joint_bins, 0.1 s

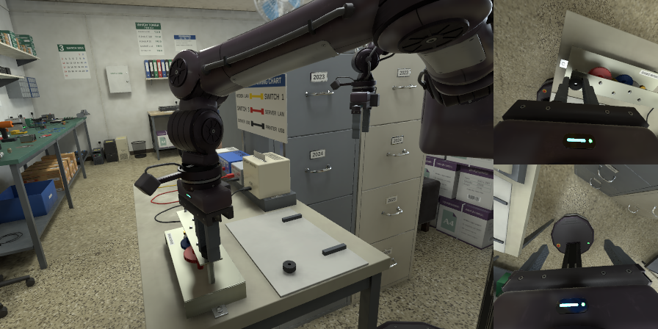R joints 158 20 -125 136 -39 40 -155, 301 -61 215, 0 0 -100, 0 -100 0, 110. L joints -21 106 7 89 -76 15 165, 402 546 103, 0 0 -100, 94 -35 0, 25. Torso joints 697. Base. Camera 95 846 372, 56 -78 -27, -82 -57 -5

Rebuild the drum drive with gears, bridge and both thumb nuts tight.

128 128 128 128 128 128 128 255 127 128 128 127 128 128 128 1 128 128 128 128
